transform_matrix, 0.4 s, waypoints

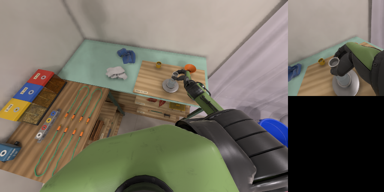R 486 -330 164, 67 46 -59, 57 -82 1, 35, tips 15 22 124, 24 72 125, 7 73 125, -10 43 56. Base. Camera 110 -14 719, 43 -10 -90, -22 -98 0
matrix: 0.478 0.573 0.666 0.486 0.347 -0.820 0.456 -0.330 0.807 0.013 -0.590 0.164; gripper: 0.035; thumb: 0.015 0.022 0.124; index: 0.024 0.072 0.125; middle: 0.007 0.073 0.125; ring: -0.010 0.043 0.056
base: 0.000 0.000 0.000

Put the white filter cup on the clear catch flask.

matrix: 0.478 0.574 0.666 0.486 0.347 -0.819 0.457 -0.331 0.807 0.013 -0.590 0.160; gripper: 0.020; thumb: 0.016 0.033 0.122; index: 0.023 0.066 0.124; middle: 0.006 0.066 0.123; ring: -0.010 0.042 0.056
